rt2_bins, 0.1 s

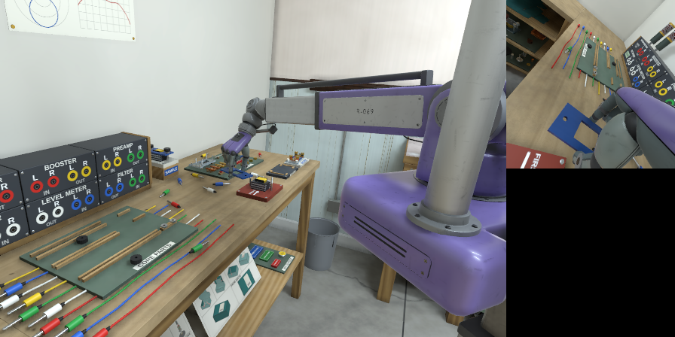R 675 208 95, 1 -1 -100, -43 90 -1, 23, tips 14 15 122, 15 74 123, 7 32 70, -8 29 64, -17 31 56. Base. Camera -312 568 466, 87 -37 -32, -38 -92 5

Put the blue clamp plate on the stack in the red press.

0 131 111 128 129 127 140 233 128 128 128 128 128 128 128 128 128 128 128 128 128 128 128 128 128 128
